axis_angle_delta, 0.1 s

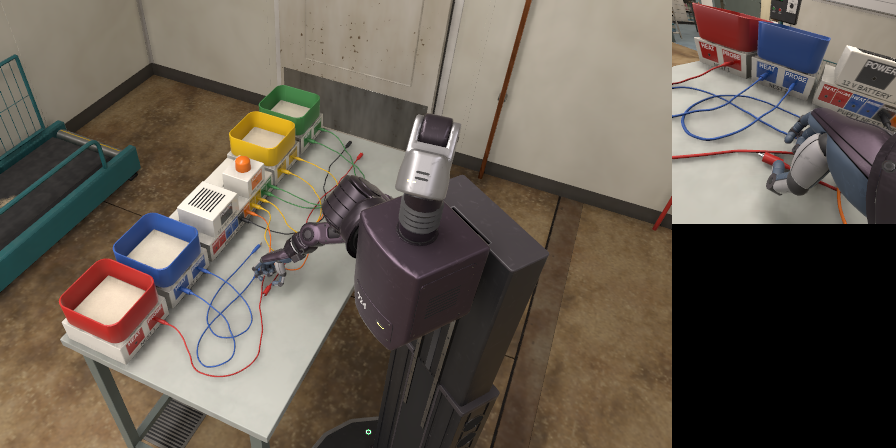R 135 -455 28, 38 28 -88, 60 -80 0, 16, tips 14 20 90, 14 60 91, 6 36 62, -8 34 55, -18 33 50. Base. Camera 511 497 1262, -37 -61 -70, -87 49 4

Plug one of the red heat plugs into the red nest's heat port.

position: 0.1 0.0 -1.5; rotation: 0.16 0.63 0.76 0.7; gripper: 0.9; thumb: 0.0 0.5 0.0; index: 0.0 -0.5 0.0; middle: 0.0 0.0 0.0; ring: 0.0 0.0 -0.1; little: 0.0 0.0 0.0
